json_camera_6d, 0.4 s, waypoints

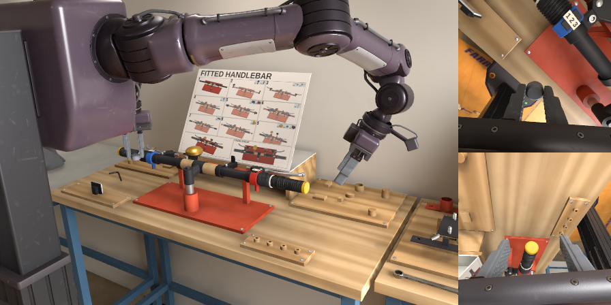R 265 48 1015, -43 79 44, -33 32 -89, 70. L -270 3 1240, 5 94 32, 99 -8 8, 25. Base. Camera 545, -5 -95 -32
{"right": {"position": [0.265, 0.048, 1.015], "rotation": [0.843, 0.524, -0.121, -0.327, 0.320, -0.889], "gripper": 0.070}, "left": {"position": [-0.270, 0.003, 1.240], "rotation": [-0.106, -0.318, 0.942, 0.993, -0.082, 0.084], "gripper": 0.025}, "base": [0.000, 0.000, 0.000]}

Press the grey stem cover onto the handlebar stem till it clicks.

{"right": {"position": [0.266, 0.048, 1.015], "rotation": [0.842, 0.525, -0.121, -0.327, 0.319, -0.890], "gripper": 0.070}, "left": {"position": [-0.155, -0.006, 1.198], "rotation": [-0.107, -0.314, 0.943, 0.993, -0.084, 0.084], "gripper": 0.000}, "base": [0.000, 0.000, 0.000]}
